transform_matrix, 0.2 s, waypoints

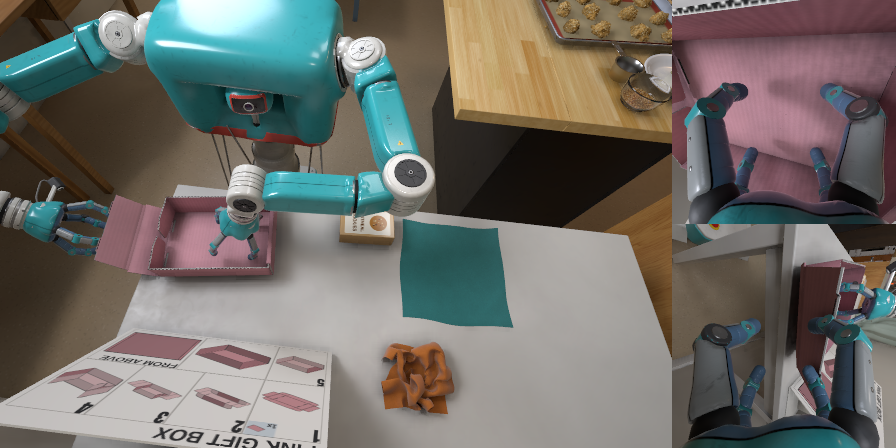R 473 -257 817, -12 77 -62, 63 54 55, 70, tips 0 -42 123, 42 0 123, 0 42 123, -42 0 123. L 429 24 788, 6 -31 -95, -80 55 -23, 100, tips 0 57 123, 57 0 123, 0 -57 123, -57 0 123. Base. Camera 726 267 1488, -47 -1 -88, -12 99 5
right matrix: -0.765 0.632 -0.122 0.473 0.326 0.543 0.774 -0.257 0.555 0.552 -0.622 0.817; gripper: 0.070; thumb: 0.000 -0.042 0.123; index: 0.042 0.000 0.123; middle: 0.000 0.042 0.123; ring: -0.042 0.000 0.123
left matrix: -0.597 -0.800 0.057 0.429 -0.772 0.554 -0.314 0.024 0.219 -0.232 -0.948 0.788; gripper: 0.100; thumb: 0.000 0.057 0.123; index: 0.057 0.000 0.123; middle: 0.000 -0.057 0.123; ring: -0.057 0.000 0.123
base: 0.000 0.000 0.000

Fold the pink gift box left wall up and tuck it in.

right matrix: -0.772 0.625 -0.113 0.472 0.361 0.578 0.732 -0.246 0.523 0.524 -0.672 0.830; thumb: 0.000 -0.041 0.123; index: 0.044 0.000 0.124
left matrix: -0.598 -0.800 0.056 0.429 -0.767 0.550 -0.329 0.025 0.232 -0.240 -0.943 0.779; thumb: 0.000 0.057 0.124; ring: -0.058 0.000 0.123
